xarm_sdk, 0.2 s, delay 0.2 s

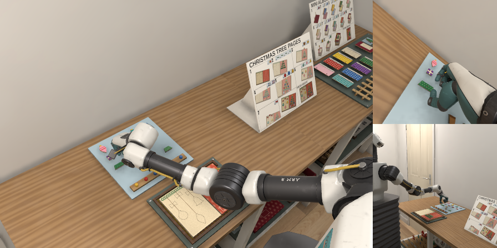R 693 -271 34, 0 0 -100, 93 -38 0, 13, tips 17 27 107, 17 67 108, 6 43 74, -10 41 66, -22 39 60. Base. Camera 230 367 1008, 25 -66 -71, -90 -43 9
arm.set_servo_cartesian([692.9, -271.3, 34.3, -179.8, 0.2, 67.8])
arm.set_gripper_position(115)
arm.move_thumb(16.8, 27.0, 106.8)
arm.move_index(17.4, 66.5, 108.1)
arm.move_middle(6.5, 43.4, 74.1)
arm.move_ring(-10.0, 40.7, 65.5)
arm.move_little(-21.7, 38.6, 59.9)
base.move(0.0, 0.0, 0.0)

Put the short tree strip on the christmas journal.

arm.set_servo_cartesian([691.7, -269.4, 31.3, -179.7, 0.2, 67.8])
arm.set_gripper_position(118)
arm.move_thumb(16.8, 26.8, 106.8)
arm.move_index(16.6, 67.2, 108.3)
arm.move_middle(5.7, 43.5, 73.9)
arm.move_ring(-10.0, 40.6, 65.2)
arm.move_little(-21.3, 38.7, 59.5)
